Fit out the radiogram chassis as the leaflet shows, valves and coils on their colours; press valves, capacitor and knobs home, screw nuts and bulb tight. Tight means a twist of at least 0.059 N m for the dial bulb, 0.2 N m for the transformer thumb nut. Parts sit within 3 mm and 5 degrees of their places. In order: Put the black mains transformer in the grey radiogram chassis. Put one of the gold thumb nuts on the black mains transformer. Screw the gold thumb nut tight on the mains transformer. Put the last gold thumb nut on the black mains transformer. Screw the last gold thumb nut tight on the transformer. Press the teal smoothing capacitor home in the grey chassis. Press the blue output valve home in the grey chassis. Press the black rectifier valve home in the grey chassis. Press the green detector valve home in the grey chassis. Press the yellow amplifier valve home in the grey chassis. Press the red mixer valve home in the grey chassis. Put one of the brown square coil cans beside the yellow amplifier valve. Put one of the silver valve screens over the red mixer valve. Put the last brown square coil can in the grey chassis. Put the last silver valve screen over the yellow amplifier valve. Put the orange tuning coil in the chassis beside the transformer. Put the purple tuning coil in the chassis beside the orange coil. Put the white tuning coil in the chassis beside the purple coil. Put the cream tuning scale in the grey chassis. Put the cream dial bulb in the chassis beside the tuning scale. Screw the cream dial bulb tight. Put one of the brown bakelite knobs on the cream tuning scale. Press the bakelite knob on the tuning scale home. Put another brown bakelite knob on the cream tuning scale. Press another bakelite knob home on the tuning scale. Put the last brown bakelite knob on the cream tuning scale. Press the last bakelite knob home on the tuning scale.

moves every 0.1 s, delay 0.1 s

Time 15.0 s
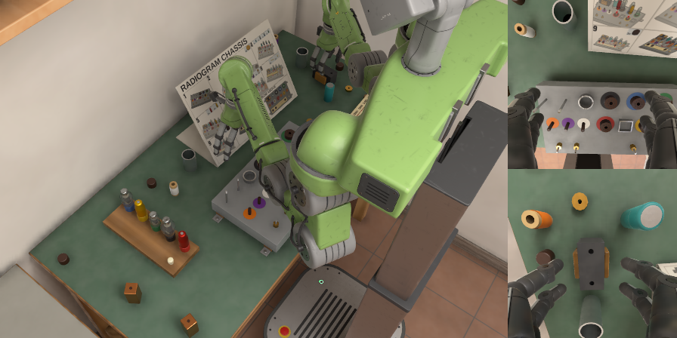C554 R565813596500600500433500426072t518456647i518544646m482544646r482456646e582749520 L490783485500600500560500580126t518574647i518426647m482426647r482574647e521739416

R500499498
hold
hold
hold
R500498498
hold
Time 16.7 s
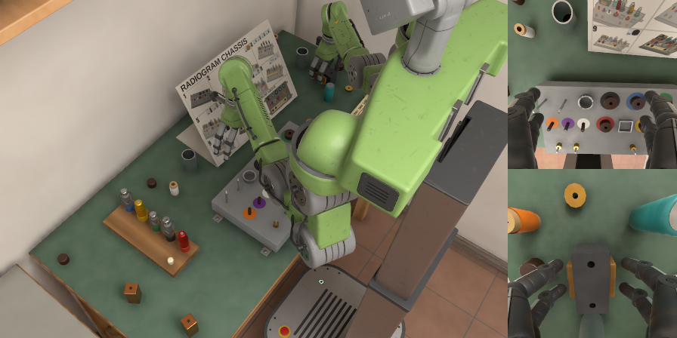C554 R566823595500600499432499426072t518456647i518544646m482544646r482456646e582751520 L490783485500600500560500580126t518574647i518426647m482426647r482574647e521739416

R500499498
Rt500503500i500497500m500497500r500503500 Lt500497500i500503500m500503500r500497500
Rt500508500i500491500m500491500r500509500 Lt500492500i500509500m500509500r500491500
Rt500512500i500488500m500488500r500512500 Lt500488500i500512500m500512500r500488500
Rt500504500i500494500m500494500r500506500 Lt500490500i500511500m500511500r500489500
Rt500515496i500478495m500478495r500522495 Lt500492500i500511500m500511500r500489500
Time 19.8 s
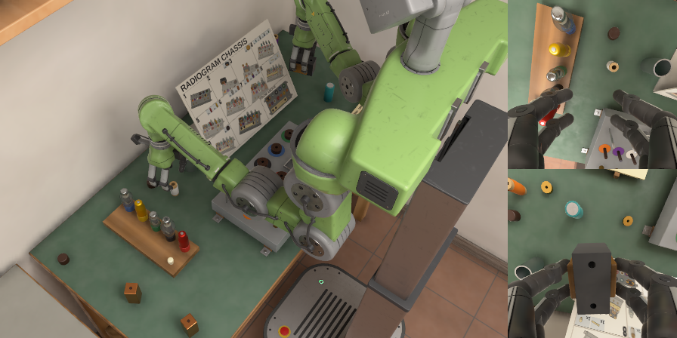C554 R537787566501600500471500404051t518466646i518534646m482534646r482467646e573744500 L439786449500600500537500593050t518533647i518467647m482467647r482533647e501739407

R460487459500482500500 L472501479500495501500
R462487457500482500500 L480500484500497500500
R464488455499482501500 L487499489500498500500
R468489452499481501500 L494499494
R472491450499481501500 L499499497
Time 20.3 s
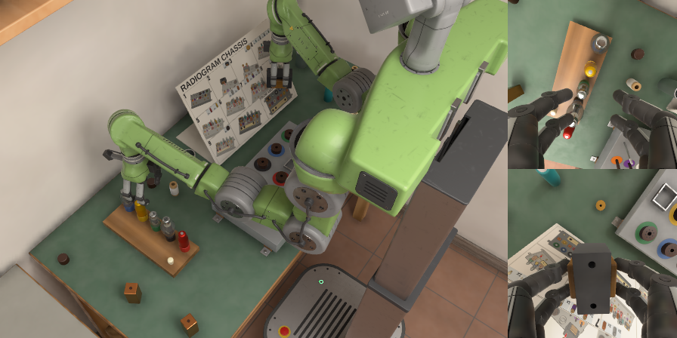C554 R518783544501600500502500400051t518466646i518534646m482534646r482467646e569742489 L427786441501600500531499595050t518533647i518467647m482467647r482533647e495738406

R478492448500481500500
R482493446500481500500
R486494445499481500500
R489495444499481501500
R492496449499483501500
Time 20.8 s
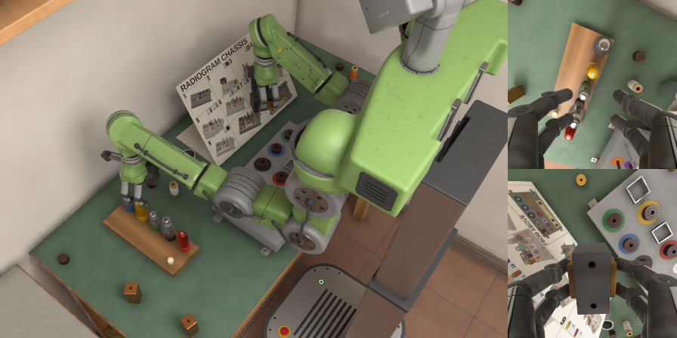C554 R508782517501600500535500406051t518466646i518534646m482534646r482467646e571742478 L427786441500600500530500595050t518533647i518467647m482467647r482533647e495738406

R493498455499485500500
R495505466499488500500 Le500497500
R497512475499491500500
R499515486
R500511494500498501500
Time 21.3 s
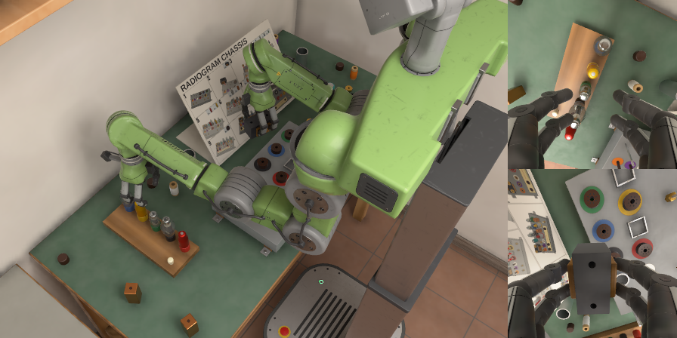C554 R505786499501600500555499417051t518466646i518534646m482534646r482467646e574746472 L427786441500600500530500595050t518533647i518467647m482467647r482533647e495737406

R501505498
hold
hold
hold
hold
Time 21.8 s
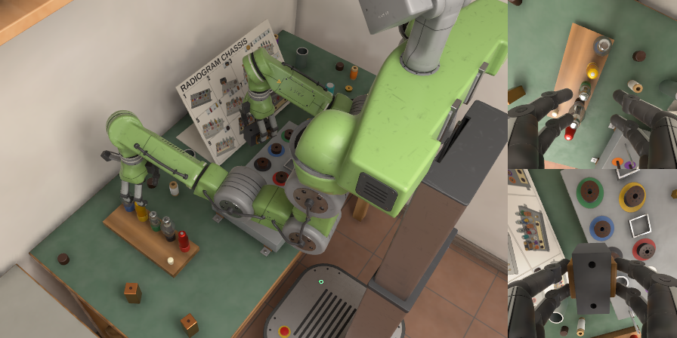C554 R505789498501600500556500417051t518466646i518534646m482534646r482467646e575748472 L427786441500600500530500595050t518533647i518467647m482467647r482533647e495737406

R501496500
R501496501 L502498499
R502497501
R502496500500500500500
hold
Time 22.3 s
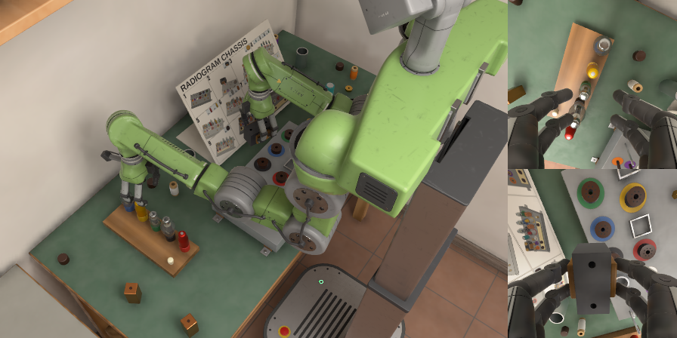C554 R505790498501600500556499417051t518466646i518534646m482534646r482467646e574748472 L427786441500600500530500595050t518533647i518467647m482467647r482533647e495737406

L502499499
Rt500527491
B498504500
B493515500
B486528500
B482535500
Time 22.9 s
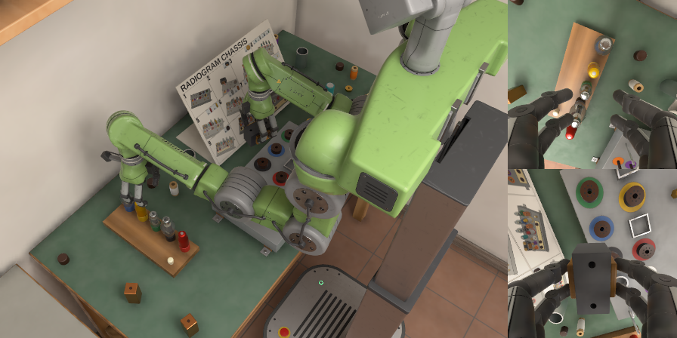C554 R505790496501600499556499417051t518466646i518534646m482534646r482467646e573748466 L427786439500600500530500595050t518533647i518467647m482467647r482533647e494737400

B483532501
B490521501
hold
hold
hold
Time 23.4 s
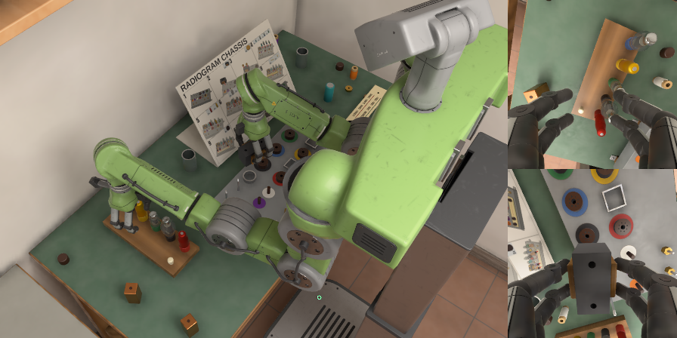C554 R501789479501600501556500417051t518466646i518534646m482534646r482467646e571748456 L424786421501600501530498595050t518533647i518467647m482467647r482533647e492737390

hold
hold
hold
hold
hold
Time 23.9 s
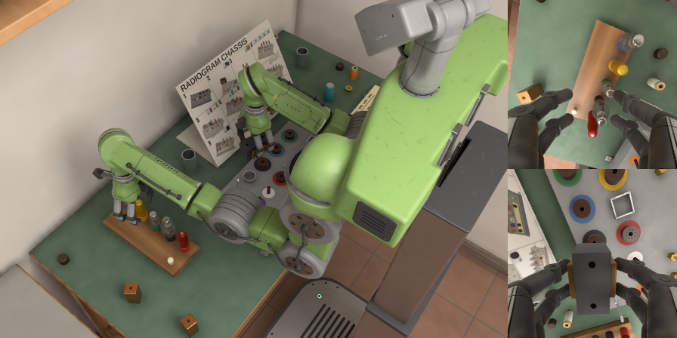C554 R502789483501600500556499417051t518466646i518534646m482534646r482467646e572748456 L425786425500600500530500595050t518533647i518467647m482467647r482533647e493737390

hold
hold
R493488487500494500500
R484478469500488500500
R477476457500485501500
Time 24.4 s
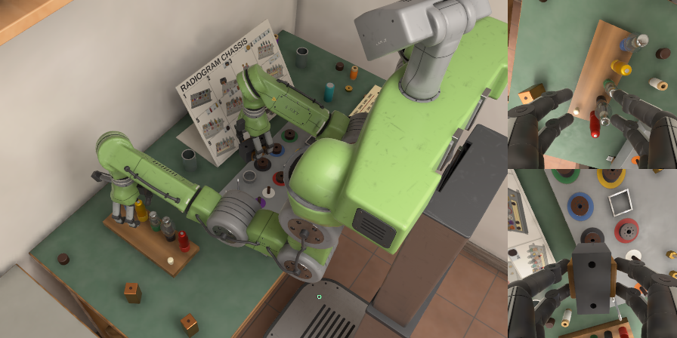C554 R501789481501600500558499418051t518466646i518534646m482534646r482466646e571747456 L424786425500600500530500595050t518533647i518467647m482467647r482533647e492737390

R476482457500485501500
R479491462500486500500
R482498470499488500500
R488507479499491501500
R492512486499494501500
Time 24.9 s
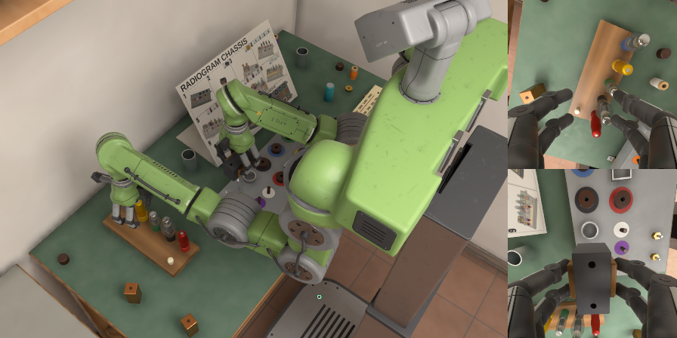C554 R489784460501600500577499437051t518466646i518534646m482534646r482467646e562744452 L424786424500600500530499595050t518533647i518467647m482467647r482533647e492737390

R497512492
R500508496500499501500
R502503498
hold
L502499499
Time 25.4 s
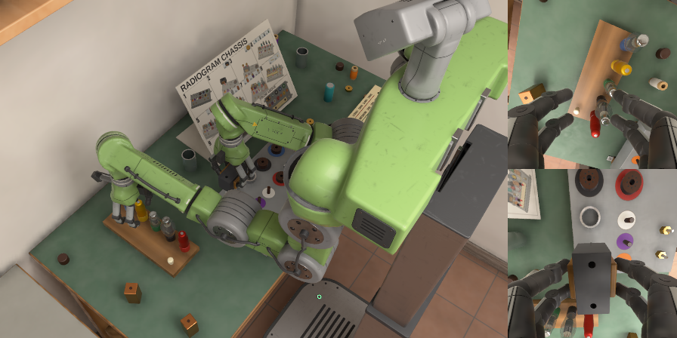C554 R487790457501600500580499440051t518466646i518534646m482534646r482467646e561747451 L424786425500600500530500595050t518533647i518467647m482467647r482533647e492737390

hold
hold
R500498500
R499500499
R499502499
R499502499
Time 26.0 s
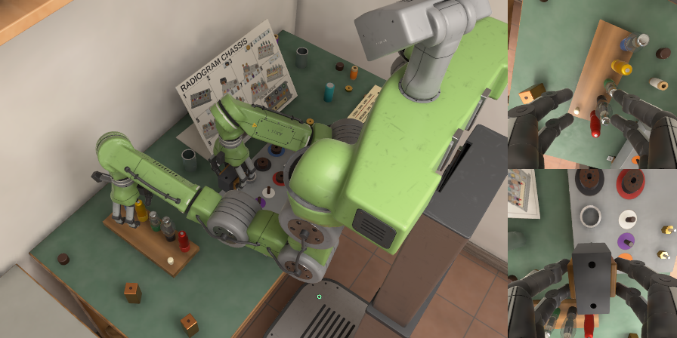C554 R486791457501600499580499440051t518466646i518534646m482534646r482467646e561748451 L424786425500600500530500595050t518533647i518467647m482467647r482533647e492737390

R500502500
R502502499
R502503500
R502506500
R502513500
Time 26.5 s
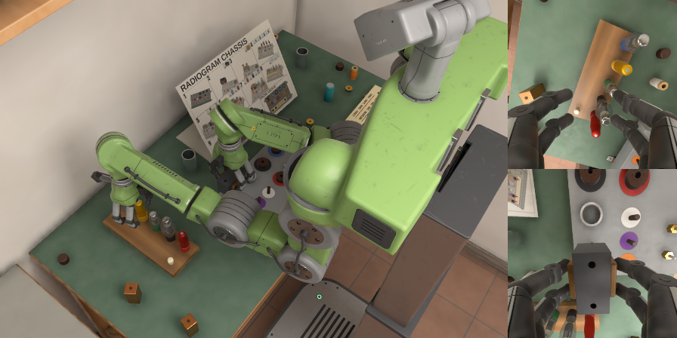C554 R486795457501600500580499440051t518466646i518534646m482534646r482467646e561750451 L424786425500600500530500595050t518533647i518467647m482467647r482533647e493737390

R501519500
R501522500
R501521500
R502516500
R502510500
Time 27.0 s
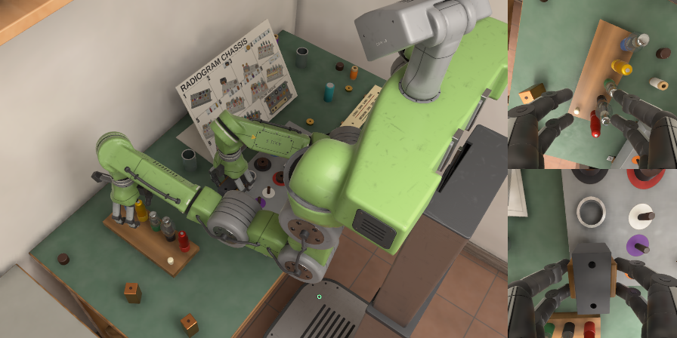C554 R486807457501600500580499440051t518466646i518534646m482534646r482467646e562756451 L424786425500600500530500595050t518533647i518467647m482467647r482533647e492737390

R502503500
hold
hold
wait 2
R502497499
Rt500527492i500460484m500460484
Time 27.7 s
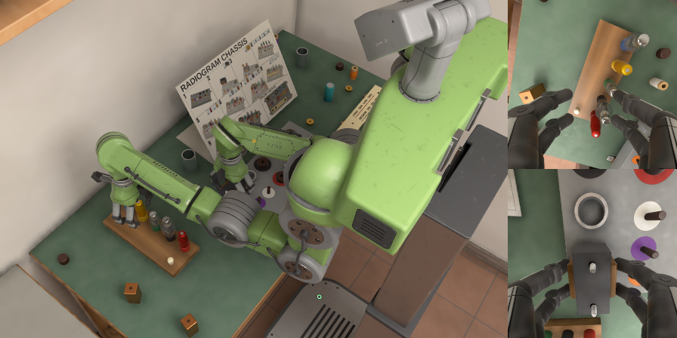C554 R486809457500600500580499440051t518466646i518534646m482534646r482466646e562757451 L424786425500600500530500595050t518533647i518467647m482467647r482533647e492737390

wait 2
R502501499t500514497i500478495m500478495r500521495
Rt500501500i500500501m500500501r500501500
Rt500499500i500501500m500501500r500499500
R501500499t500499500i500501500m500501500r500499500
Rt500499500i500502500m500502500r500499500
R501495500t500498500i500502500m500502500r500499500
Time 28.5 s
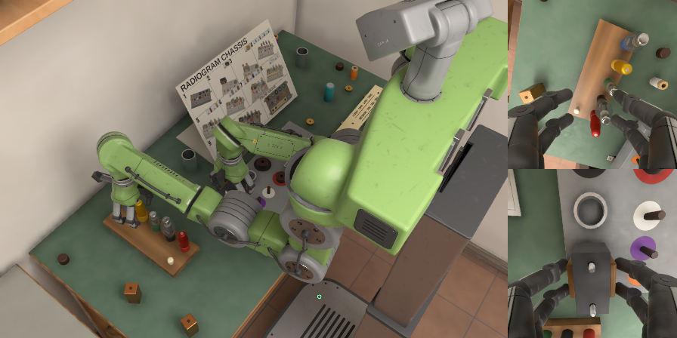C554 R486809457500600500580499440056t519463646i518536646m482536646r482464646e562757451 L425786425500600500530500595050t518533647i518467647m482467647r482533647e492737390

R502476500t500494500i500506500m500506500r500494500
R503456502t500495500r500495500
R505447508t500497500
R509452517
R514466531
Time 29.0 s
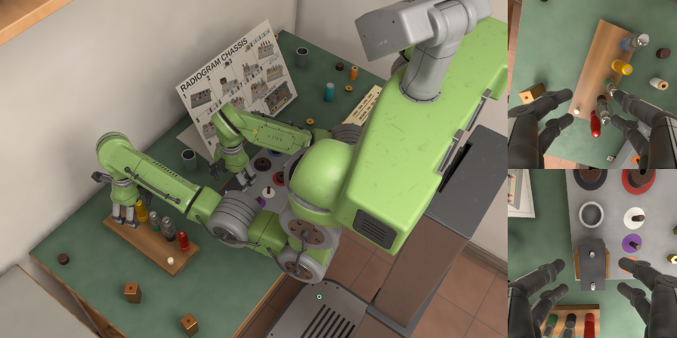C554 R487793459500600500580500440067t519458646i518542646m482542647r482459646e562749452 L425786424500600500530499595050t518533647i518467647m482467647r482533647e492737390

R519481543500499499500
R523497549
R523506550500498499500
R525512551
R526512551501499500500
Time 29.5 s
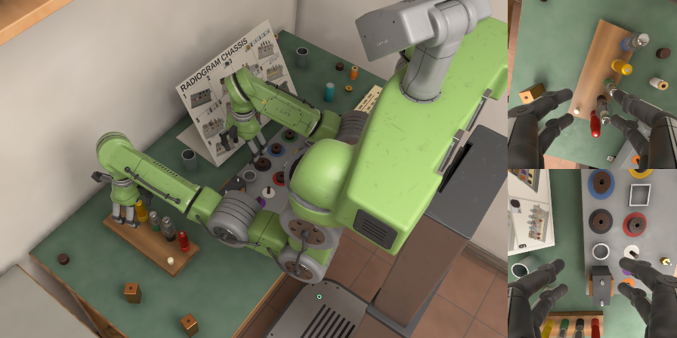C554 R496788481500600499581499442068t519458646i518542646m482542647r482458646e567746458 L425786425500600500530500595050t518533647i518467647m482467647r482533647e492737390

R529513549501499500500e511503510
R531512547501498500500e511502509
R534513545e511503508
R536513543501499500500e512505507
R539513541501499500500e512504506
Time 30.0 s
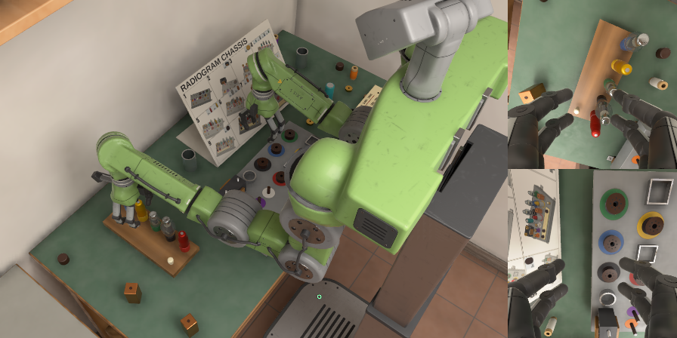C554 R511795506500600499582499443068t519458646i518542646m482542647r482458646e573748463 L425786425500600500530499595050t518533647i518467647m482467647r482533647e492737390

R541512539501498500500e512504506
R543513536e512504505
R545513534501499500500e511504505
R545514533501499500500e510503506
R543517532
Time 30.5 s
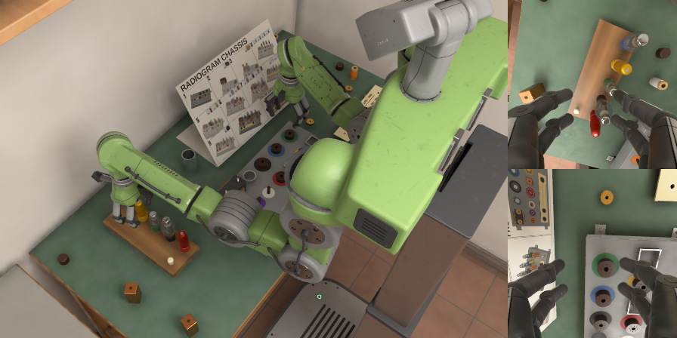C554 R532801526499600499584500445068t519458646i518542646m482542647r482458646e579750466 L425786425500600500530500595050t518533647i518467647m482467647r482533647e492737390

R537525528501499499500
R530533522
R519536513501499500500
R511534507
R504526502
